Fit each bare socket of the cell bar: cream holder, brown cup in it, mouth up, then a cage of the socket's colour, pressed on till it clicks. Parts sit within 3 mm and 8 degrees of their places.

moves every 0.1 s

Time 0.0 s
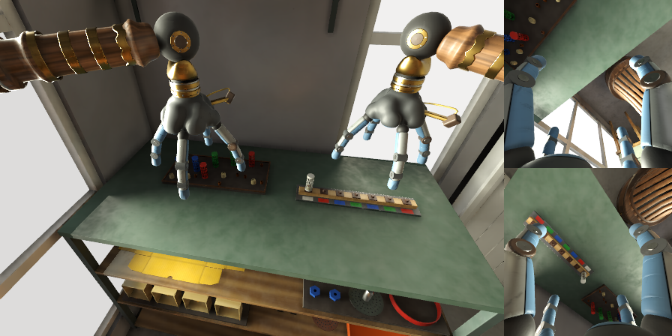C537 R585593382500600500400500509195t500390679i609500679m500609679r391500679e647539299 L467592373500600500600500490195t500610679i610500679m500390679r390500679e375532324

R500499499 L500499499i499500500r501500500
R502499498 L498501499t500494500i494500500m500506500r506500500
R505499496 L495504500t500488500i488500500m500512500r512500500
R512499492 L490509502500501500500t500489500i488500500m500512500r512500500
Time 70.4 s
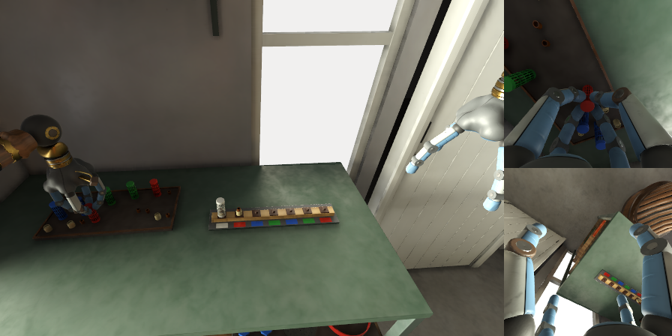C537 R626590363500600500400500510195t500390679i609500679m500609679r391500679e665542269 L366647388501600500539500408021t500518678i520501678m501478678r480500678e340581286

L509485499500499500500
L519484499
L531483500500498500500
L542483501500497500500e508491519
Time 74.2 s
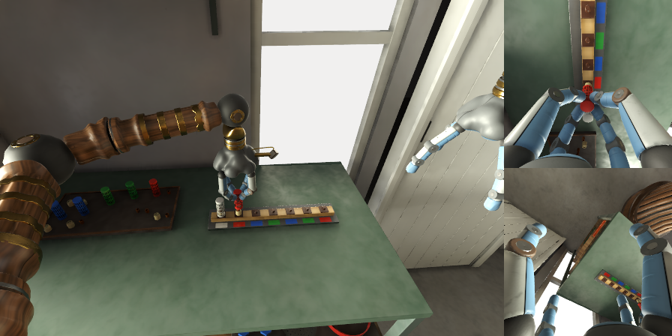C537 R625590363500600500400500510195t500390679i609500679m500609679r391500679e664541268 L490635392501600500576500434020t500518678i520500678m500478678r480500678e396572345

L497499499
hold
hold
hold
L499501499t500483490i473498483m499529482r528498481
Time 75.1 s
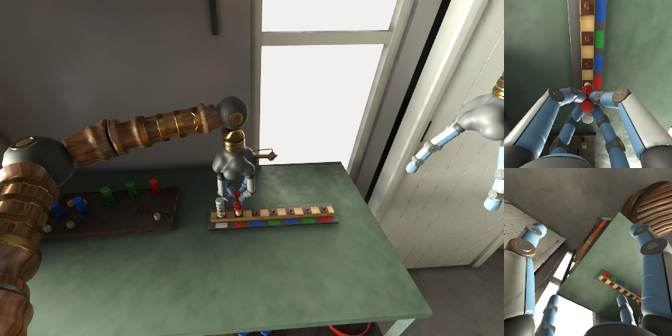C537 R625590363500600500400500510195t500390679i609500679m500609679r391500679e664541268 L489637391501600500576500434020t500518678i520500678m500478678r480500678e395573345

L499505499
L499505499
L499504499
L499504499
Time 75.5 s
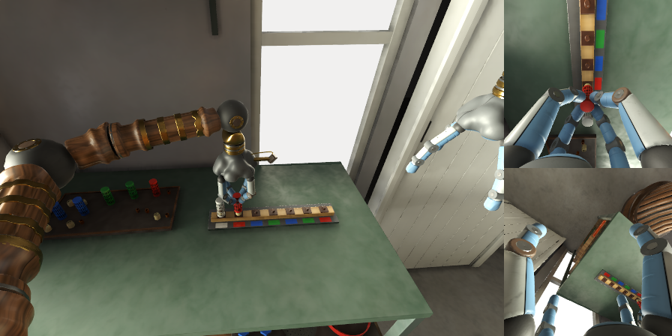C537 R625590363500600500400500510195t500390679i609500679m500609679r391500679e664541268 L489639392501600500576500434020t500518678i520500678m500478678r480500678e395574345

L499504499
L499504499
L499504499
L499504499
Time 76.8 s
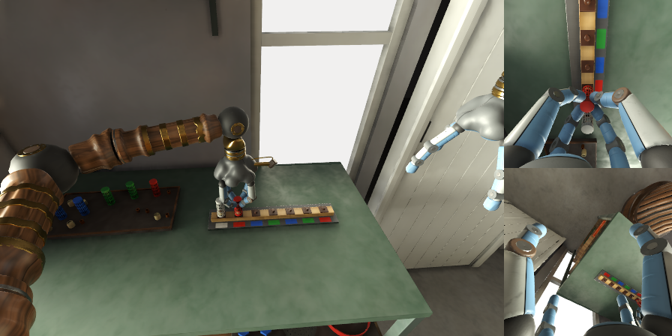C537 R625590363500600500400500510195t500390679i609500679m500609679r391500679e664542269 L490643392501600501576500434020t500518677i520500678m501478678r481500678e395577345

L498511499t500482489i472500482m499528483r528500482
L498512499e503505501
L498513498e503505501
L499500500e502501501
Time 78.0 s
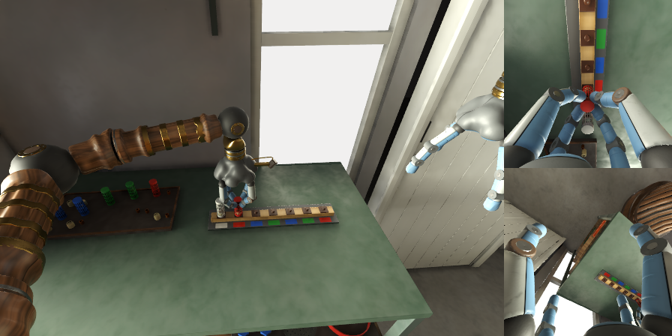C537 R625590363500600500400500510195t500390679i609500679m500609679r391500679e664542268 L490644392501600500576500434020t500519678i520501678m501479677r481501678e395577345

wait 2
Lt500490495i485499492m500514493r515500492
Lt500500499i499500500m500501500r501500500
L498500499t500501500i501500500m500499500r499500500
Lt500501500i501500500m500499500r499500500
L499501498t500501499i501500499m500498499r498500499
L499502499t500502499i502500499m500497499r498500499
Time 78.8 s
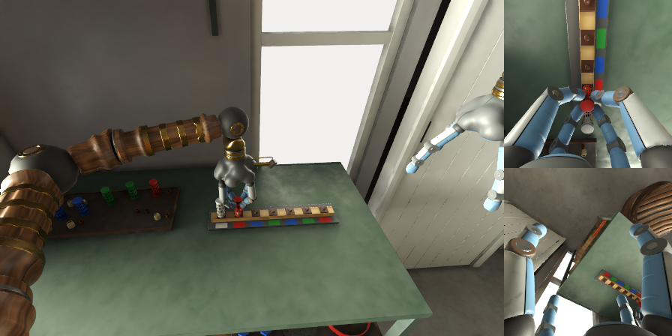C537 R625590363500600500400500510195t500390679i609500679m500609679r391500679e664542269 L490644392501600500576500434025t500521678i523501678m501476678r479501678e395577345

L499502499t500503499i503500499m499496499r497500499
L499501499m500498500r497500500
Lm500500501
Lt500502501i501499501m500501501r498499501
Lt500502501i501499501m499500501r498499501
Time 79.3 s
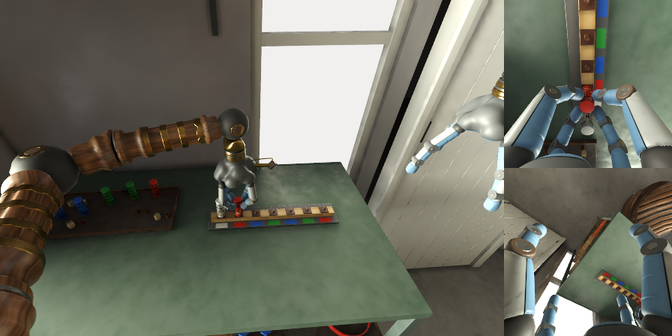C537 R625590363500600500400500510195t500390679i609500679m500609679r391500679e664542269 L490644392501600500576500434032t500525678i526501678m500474678r475500678e395578345

Lt500502501i501499501
L499499499t500502501m500499501r498500501
L499495499
L498489499
L496480499
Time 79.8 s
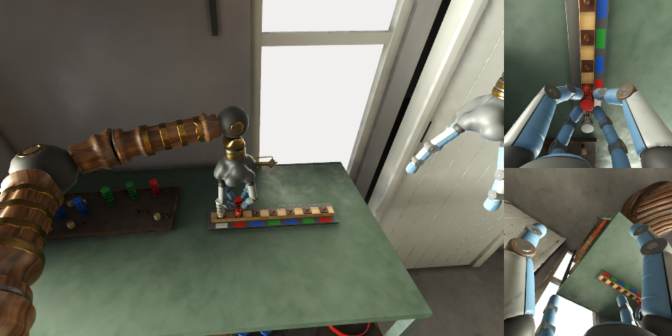C537 R625590363500600500400500510195t500390679i609500679m500609679r391500679e664542268 L489642391501600500576500434034t500527679i527501679m500473679r473500679e395577345

L492473499
L483472499e490484496
L472475499
L459484499
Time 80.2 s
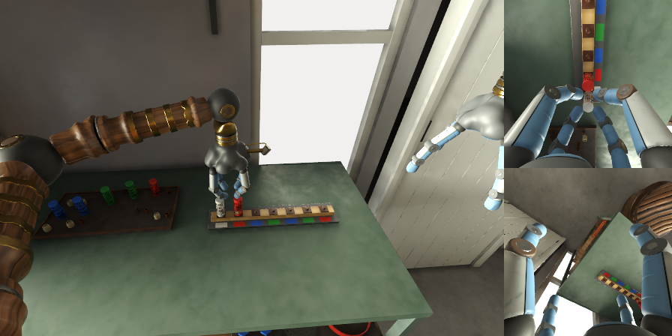C537 R625589363500600500400500510195t500390679i609500679m500609679r391500679e664541269 L482630391501600501576500435035t500527679i527501679m500473679r473500679e389570342

L450493499e467500481
L445503499e465502478
L445508498e465506475
L446511498e468510475
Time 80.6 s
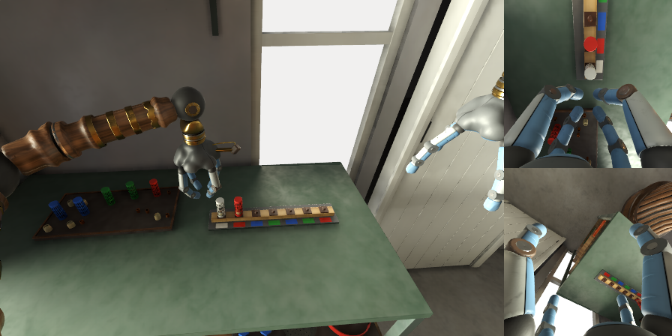C537 R626590363500600500400500510195t500390679i609500679m500609679r391500679e665542269 L460631391501600501575500434035t500527679i527501679m500473679r473500679e374572332

L447511499e472508476
L447512499e472508474
L448512499e475507475
L452511498e479507477
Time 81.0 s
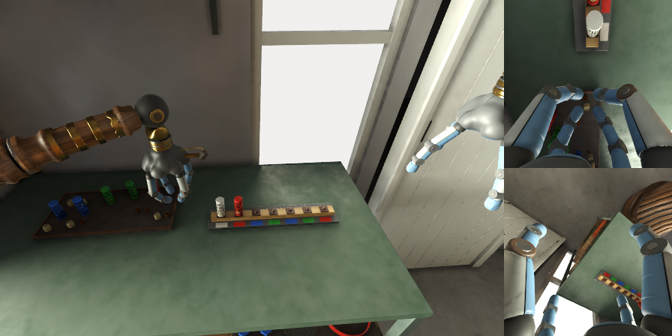C537 R626589363500600500400500510195t500390679i609500679m500609679r391500679e665542269 L440635391501600500575499434035t500527679i527500679m500473679r473500679e360575319

L458509499e483506480
L466507499e488504485
L474506498
L483503499
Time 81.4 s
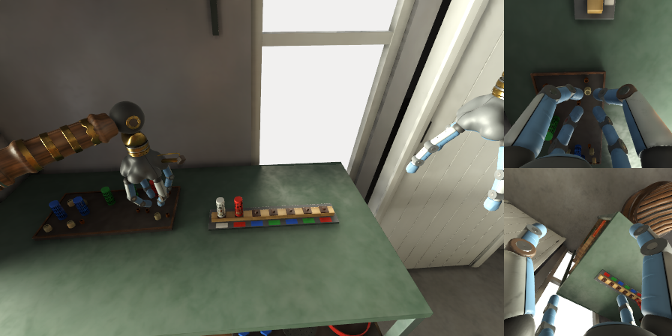C537 R626590363500600500400500510195t500390679i609500679m500609679r391500679e665542269 L422640391501600500576499434035t500527679i527500679m500473679r473500679e353577311

L490502499
L495500499
hold
hold
hold
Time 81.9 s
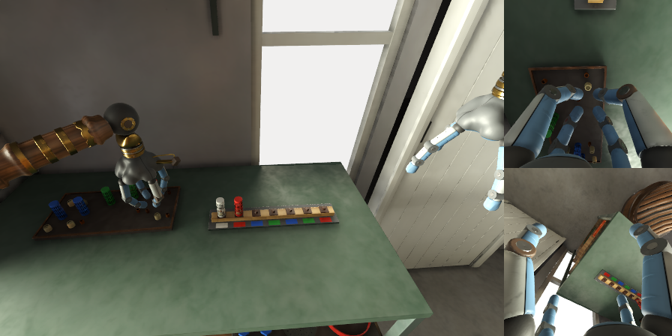C537 R626590363500600500400500510195t500390679i609500679m500609679r391500679e665542269 L419641391501600500576500434035t500527679i527500679m500473679r473500679e352578309

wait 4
L501500499
hold
L500499499
hold
Lt500498500i498500500m500502500r502500500
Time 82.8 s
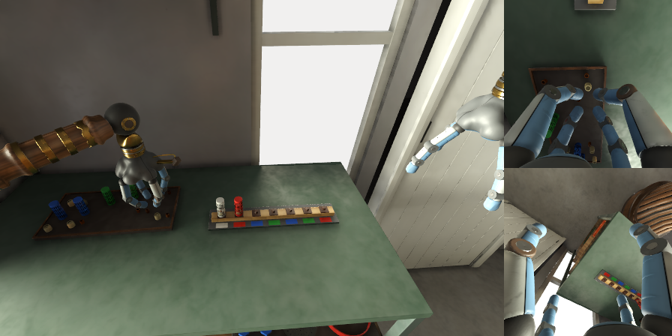C537 R626590363500600500400500510195t500390679i609500679m500609679r391500679e665542269 L419641391501600500576500434035t500527679i527500679m500473679r473500679e353578310

L500503499t500495498i494500497m500507497r507500497
L500507499t500498500i499500500m500502500r502500500
L500513499t500495498i493500497m500508497r508500497
L500519499t500490495i486500493m500515492r514500492
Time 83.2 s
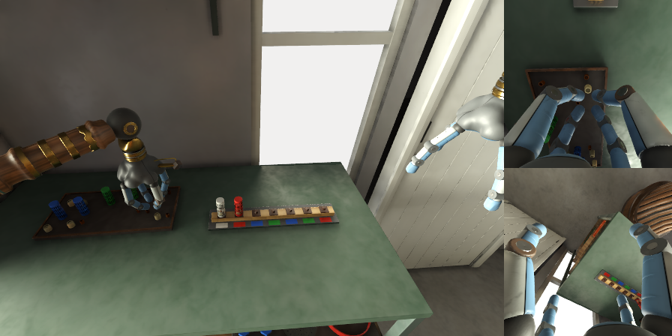C537 R626590363500600500400500510195t500390679i609500679m500609679r391500679e665542269 L419645391501600500576500434023t500522677i521500677m500479677r479500677e353580310

L500524499t500501501i502500501m500498501r498500501e502511501
L500526499
L500523499
L500518499
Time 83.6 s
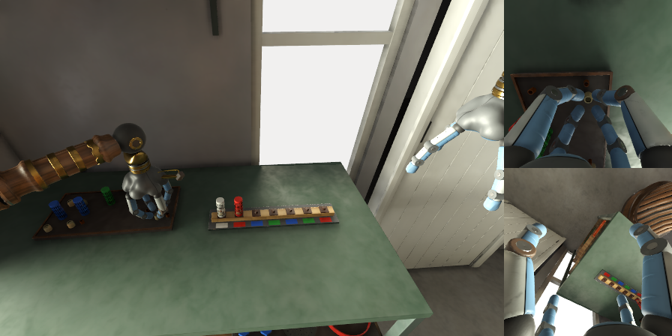C537 R626590363500600500400500510195t500390679i609500679m500609679r391500679e665542269 L419656391501600500576500434028t500524679i524500678m500476678r476500678e353585309

L500512498
L499506499
L499502499
L500500499
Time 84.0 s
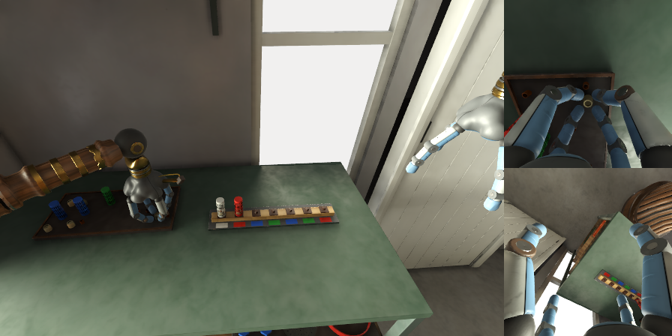C537 R626590363500600500400500510195t500390679i609500679m500609679r391500679e665542269 L419659391501600500576500434029t500524679i525500678m500476679r476500679e353588309

hold
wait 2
Lt500495500i496500501m500505500r504500500
hold
Lt500495500i495500500r505500500
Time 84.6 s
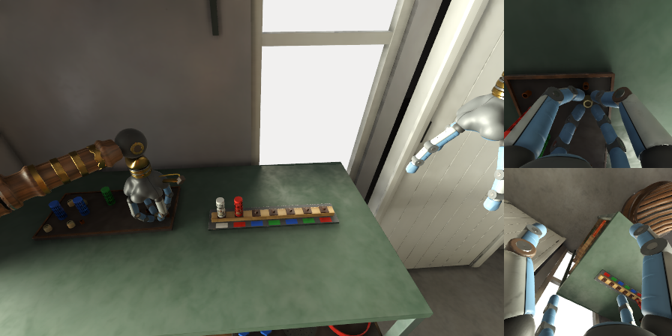C537 R626590363500600500400500510195t500390679i609500679m500609679r391500679e665542269 L419659391501600500576500434021t500520679i522500679m500479679r479500679e353588309

Lt500495500i494500500m500505500r505500500
Lt500495500i494500500m500505500r505500500
Lt500495500i494500500m500505500r505500500
Lt500500499i494500500m500500499r501500500
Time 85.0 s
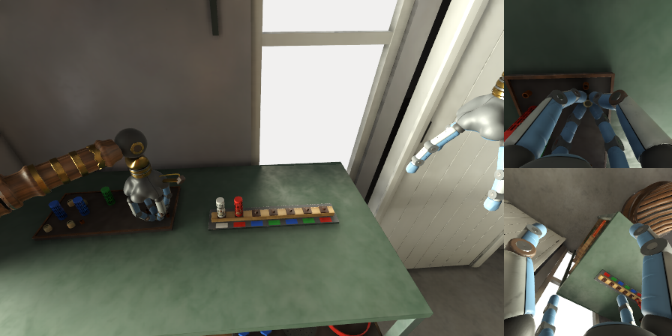C537 R626590363500600500400500510195t500390679i609500679m500609679r391500679e665542269 L419659391501600500576500434015t500516680i517500680m500482680r482500680e353588309

Lt500497498i496500498m500505498r504500498
Lt500493496i491499494m500511494r510500494
Lt500489495i486499491m500516492r516500491
Lt500489494i485499491m499516491r516500491
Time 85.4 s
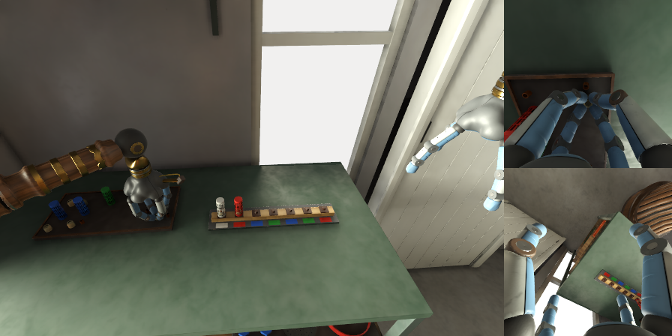C537 R626590363500600500400500510195t500390679i609500679m500609679r391500679e665542269 L419659391501600500576500434012t500515679i515500679m501483679r483500679e353588309

hold
Li486500492
hold
hold
L500495499
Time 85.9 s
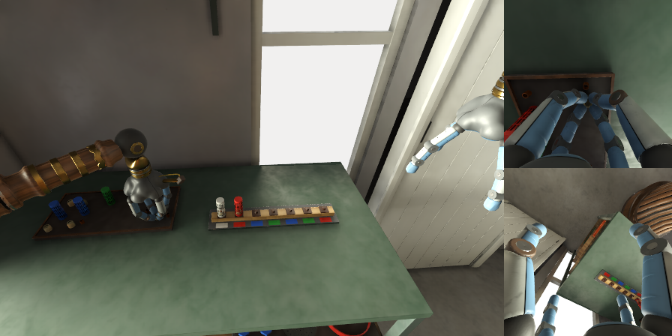C537 R626590363500600500400500510195t500390679i609500679m500609679r391500679e665542269 L419659391501600500576500434012t500515678i515500679m500483679r484500679e353588309

L500489499
L504479499e503487507
L510471499e505483510
L524468500e511483517
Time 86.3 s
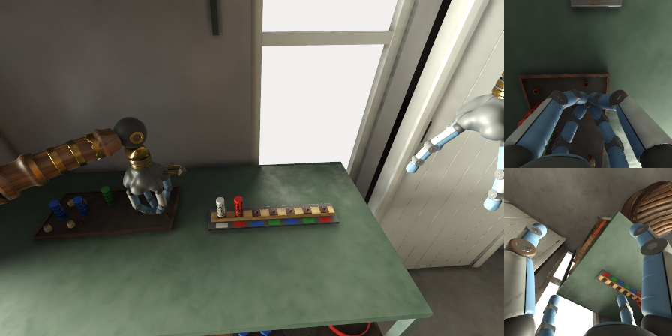C537 R626590363500600500400500510195t500390679i609500679m500609679r391500679e665542269 L423649391501600500576500435012t500515678i515500679m500483679r484500679e354583310

L537469500e518486524
L547473500e523486529
R500500499 L551478501e527488531
L553482500e530492531
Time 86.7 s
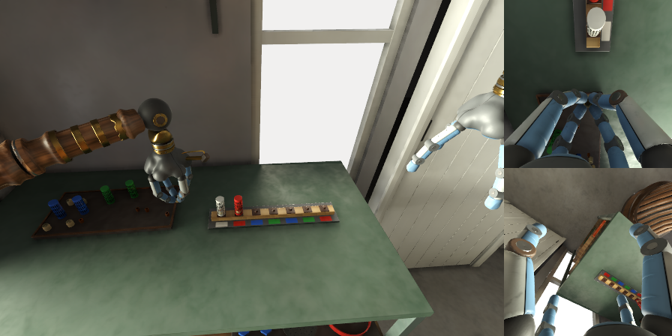C537 R626589363500600500400500510195t500390679i609500679m500609679r391500679e664541269 L443637391500600500576500434012t500515678i515500679m500483679r484500679e362575321

L553483500e533491531
L553486500e535493530
L554487500e540494531
L555487500e541493529
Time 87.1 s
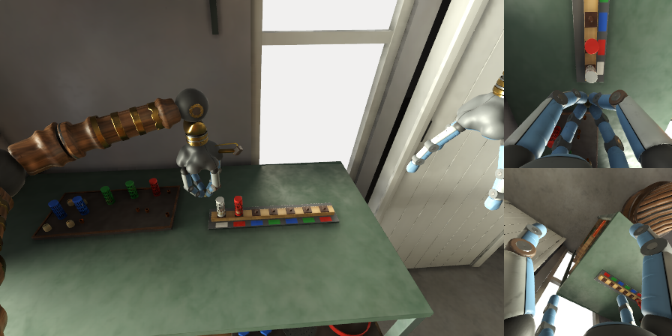C537 R626589363500600500400500510195t500390679i609500679m500609679r391500679e665541269 L464632392500600500576500435012t500515678i515500679m500483679r484500679e377572334

L554487500e542494527
L554491500e544497525
L553498500e545500523
L549508500e542504519
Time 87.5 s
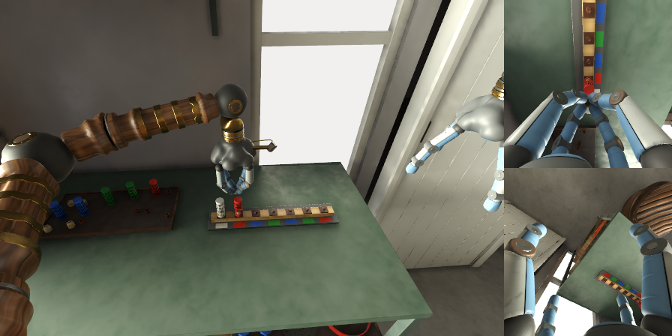C537 R626590363500600500400500510195t500390679i609500679m500609679r391500679e664542269 L491630393500600500576500435012t500515678i515501679m500483679r484500679e395570345

L542519500e537509515
L531529500
L520535500
L509533499t500491495i486499492m498516491r515502491
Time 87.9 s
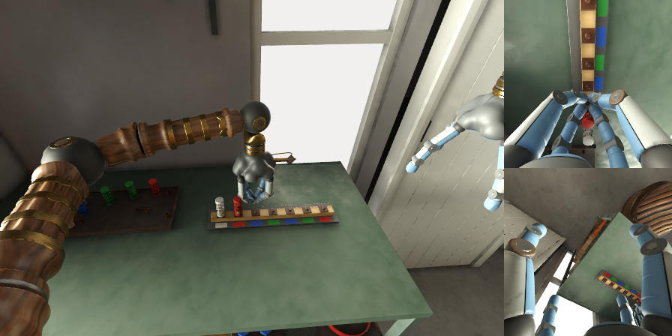C537 R625589363500600500400500510195t500390679i609500679m500609679r391500679e664541268 L504643393500600500576500435012t500515678i515500679m500483679r484500679e408576350

L503527498e506515501
L500518499e503510500
L500511499e502506500
L499505499
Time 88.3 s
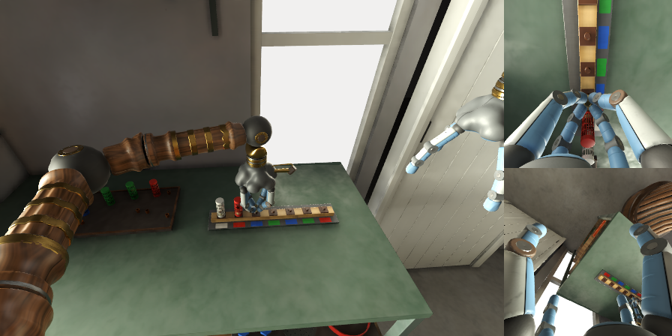C537 R625590363500600500400500510195t500390679i609500679m500609679r391500679e664542268 L505651393500600500576500434012t500515679i515500679m500484679r484501678e409581350

hold
hold
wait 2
Lm499516491r515500492
hold
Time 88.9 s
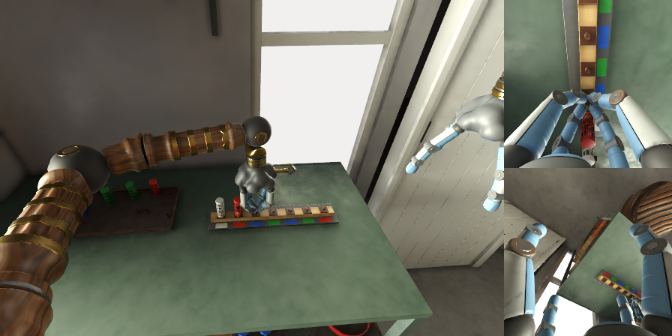C537 R625590363500600500400500510195t500390679i609500679m500609679r391500679e664542268 L505651393501600500576500434012t500515679i515500679m500484679r484500678e408581350

hold
hold
hold
L498499499
hold
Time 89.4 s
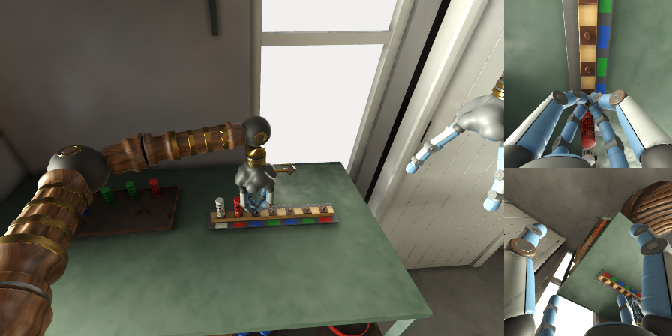C537 R625590363500600500400500510195t500390679i609500679m500609679r391500679e664542268 L504651393501600500576500434012t500515679i515500679m500484679r484500679e408581350

hold
hold
L499501499
L499502499
L499504499
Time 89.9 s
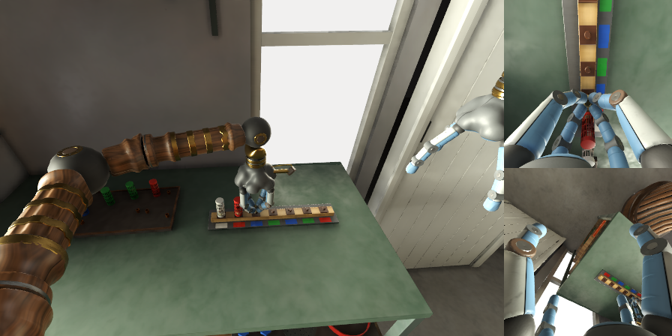C537 R625590363500600500400500510195t500390679i609500679m500609679r391500679e664542268 L504652393501600500576500434012t500515679i515500679m500484679r484500679e408581350

L499504499
L499504499
L499504499
L499504499
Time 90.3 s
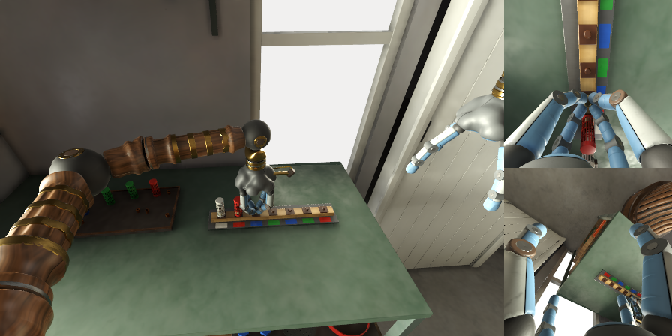C537 R625590363500600500400500510195t500390679i609500679m500609679r391500679e664542268 L504654393501600500576500434012t500515679i515500679m500484679r484500679e408583350

L499504499
hold
L498500499t499491495i487500492r515500491
hold
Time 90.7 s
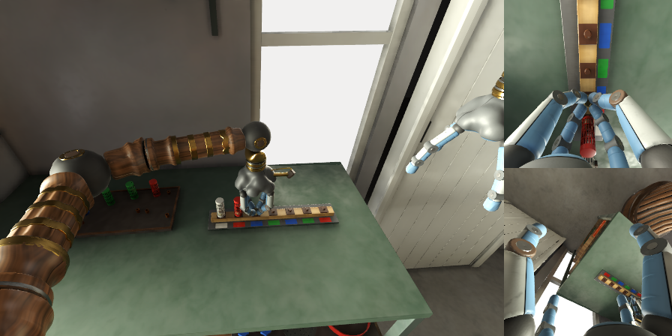C537 R625590363500600500400500510195t500390679i609500679m500609679r391500679e664542269 L504654393501600500576500434012t500515679i515500679m500484679r484500679e408583350

hold
Lt499493497i490500495m499512494r511500494
Lt500498499i496500498m500504498r504500498
Lt500501500i501500500m500499500r499500500
Lm500499500r499500500
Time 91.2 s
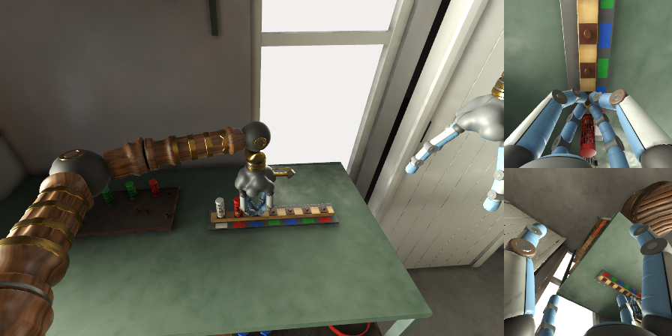C537 R625590363500600500400500510195t500390679i609500679m500609679r391500679e664542269 L504654393501600500576500434015t500517679i517501679m501482679r482500679e408583350

Lt500502500i501500500m499498500r498500500
Lt500502500i502500500m499498500r498500500
Lt500506500i506499500m499494500r494500500
L499500499t500507499i507499499m500494500r494500500
Li506499500m500496500r496500500
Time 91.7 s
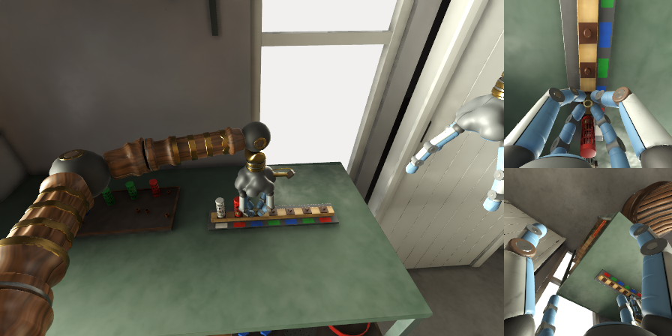C537 R625590363500600500400500510195t500390679i609500679m500609679r391500679e664542268 L504655393501600500576500434025t500522679i522500679m500478679r478500678e408583349

Lt500502500i502500500
hold
hold
L499495499t500496500i496500500m500503500r503500500
L499490499t500497499i495500498m500505498r505500498
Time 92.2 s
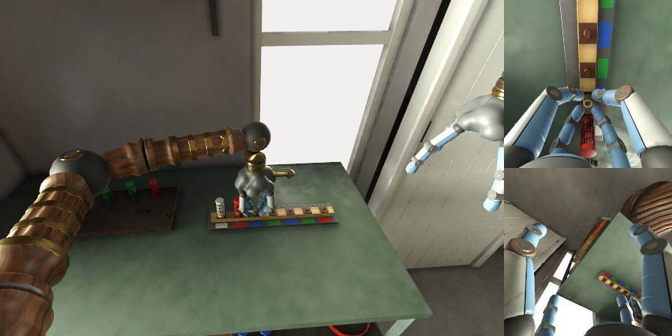C537 R625590363500600500400500510195t500390679i609500679m500609679r391500679e664542268 L504655393501600500576500434028t500524679i524500679m500476679r477500679e408583349

L499481499t500498500i499500500m500502500r501500500
L497473499500499500500t500498499i497500499m500504498r503500499e502486502
L494464499t500493497i491500496m500510495r509500496e498479501
L489458499500497500500t500499500i499500500m500501500r501500500
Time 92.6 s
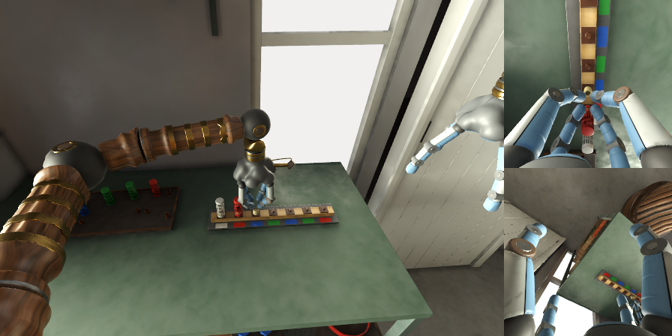C537 R625590363500600500400500510195t500390679i609500679m500609679r391500679e664541268 L503643393501600501576500435017t500519678i518500677m500483677r482500677e407577350

L481458499500492500500t500496498i495500497m500505497r505500497
L472463499499488500500t500504502i505500503m500494503r495500503
L462474499499486500500t500502502e475486490
L456485499500485500500t500503502m500495503
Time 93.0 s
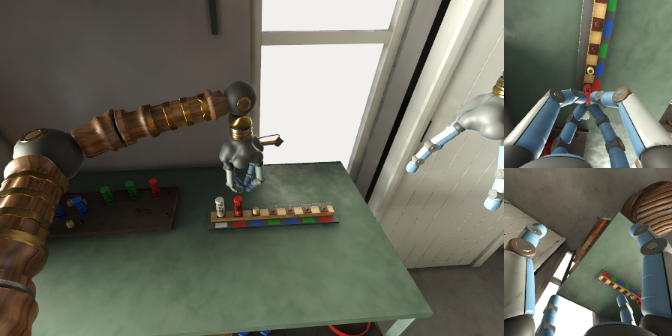C537 R625589363500600500400500510195t500390679i609500679m500609679r391500679e664541269 L492627393501600501586500448018t500520678i519500678m500482677r481500678e398568346

L451497499500485500500
L449505499499485500500e465506482
L448510499499484500500e466507481
L449513499500484501500e468508479
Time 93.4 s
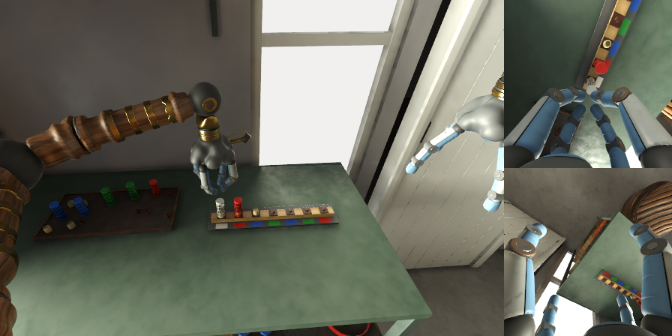C537 R626590363500600500400500510195t500390679i609500679m500609679r391500679e665542268 L473628393501600500594499467021t500520679i520500679m500480679r480500679e381571337

L449514499500484501500e469511478
L450512499500484500500e469508476
L450513498500484500500e473510477
L452513499500485500500e476509478
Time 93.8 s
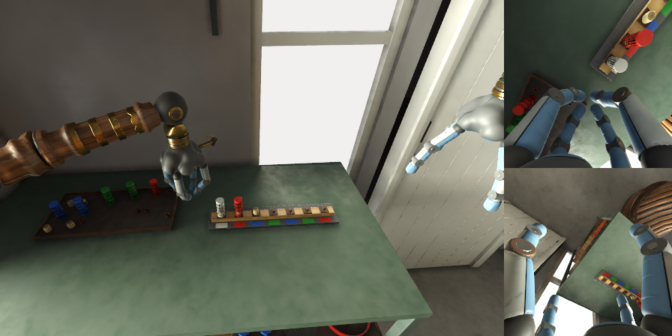C537 R626590363500600500400500510195t500390679i609500679m500609679r391500679e665542269 L449635392501600501600499494021t500520679i520500679m500480679r480500679e367575326

L457512499500487500500e480507480
L462510498500490501500e484507483
L469507499500494501500e488504487
L476506499e492504491
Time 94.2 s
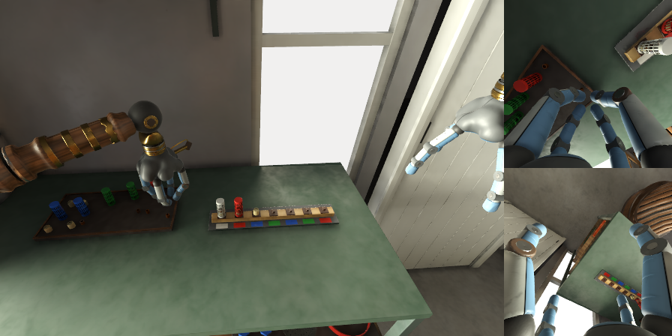C537 R626590363500600500400500510195t500390679i609500679m500609679r391500679e665542269 L432640392500600501600500509021t500520679i520500679m500480679r480500679e359578317

L484502499e495503494
L491501499e499501499
L496501499e500501500
Le502501502
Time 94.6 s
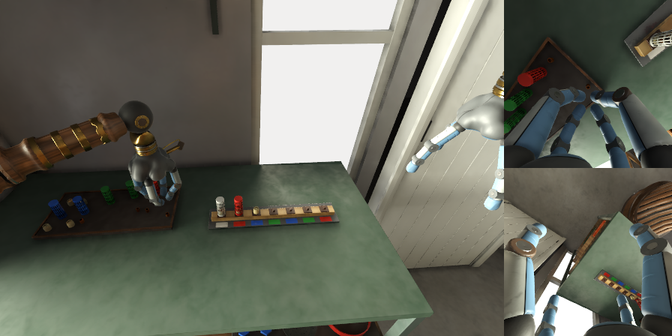C537 R626589363500600500400500510195t500390679i609500679m500609679r391500679e665541269 L427640392500600501600500510021t500520679i520500679m500480679r480500679e357578315

hold
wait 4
L500499499
hold
L500499499
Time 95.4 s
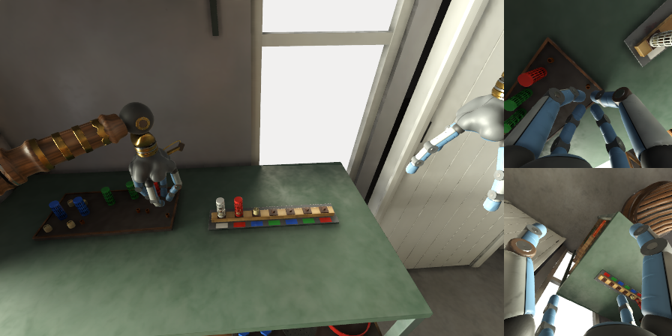C537 R626590363500600500400500510195t500390679i609500679m500609679r391500679e665542269 L427641392500600501600500510021t500520679i520500679m500480679r480500679e357578315

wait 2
Lt500505500i502500500m500496500r498500500
hold
Lt500505499
Lt500505499m500496500
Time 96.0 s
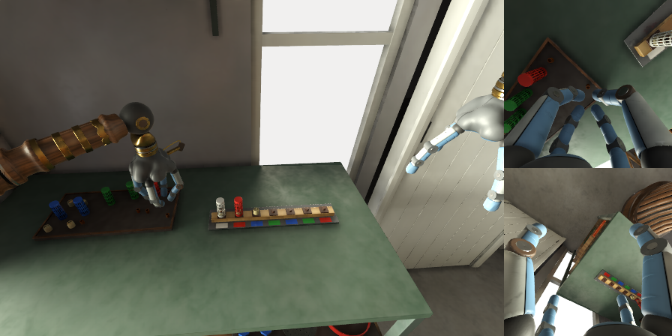C537 R626590363500600500400500510195t500390679i609500679m500609679r391500679e665542269 L427641392500600501600500510030t500526678i522500679m500476679r478500679e357578315

Lt500505499m500496500
Lt500505499
Lt500506499m500496499
Lt500507500m500496500
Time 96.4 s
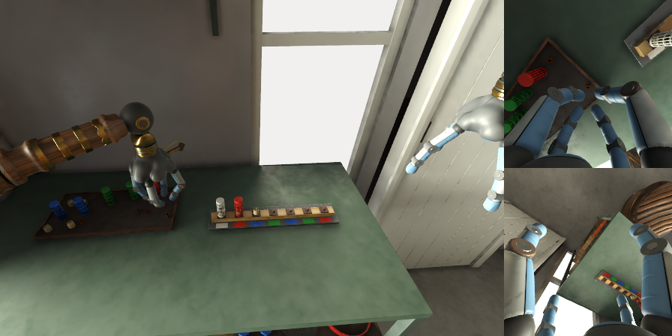C537 R626590363500600500400500510195t500390679i609500679m500609679r391500679e665542269 L427641392500600501600500510041t500532677i522500679m500472678r478500679e357578315

Lt500508501m500496500
Lt500510502m500496500
Lt500508501m500496499
hold
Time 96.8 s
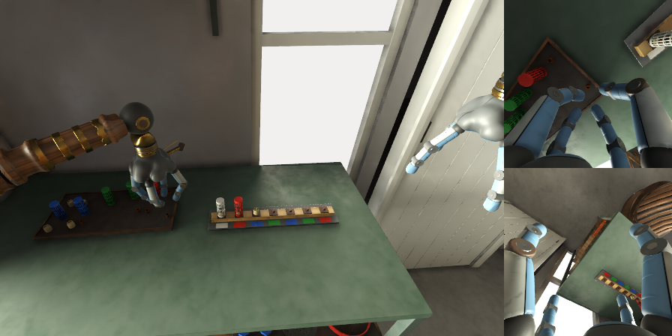C537 R626590363500600500400500510195t500390679i609500679m500609679r391500679e665542269 L427641392500600501600500510055t500542679i522500679m500468678r478500679e357578315

Lm500496500
L500502499m500495501
L500507499m500494501
L500514498m500494501
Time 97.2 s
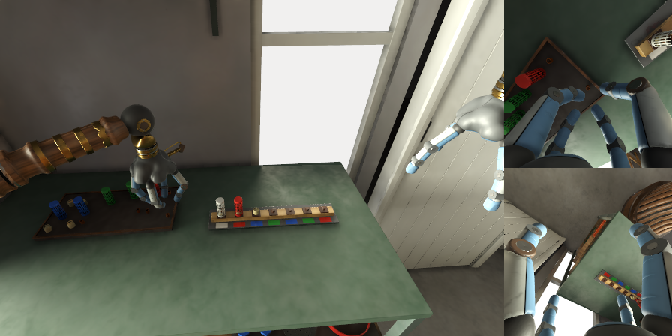C537 R626590363500600500400500510195t500390679i609500679m500609679r391500679e665542269 L428643392500600500600500510063t500544678i522500679m500462678r478500679e357579315

L500521498m500494500
L500526499m500494500e502512501
L500528499
L500524499m500497501
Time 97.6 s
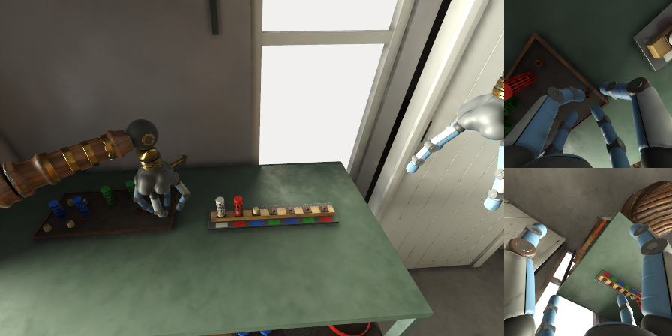C537 R626589363500600500400500510195t500390679i609500679m500609679r391500679e665541269 L428654392500600500600500509069t500544678i522500679m500456678r478500679e357584314

L500519499
L500513499
L499507499
hold
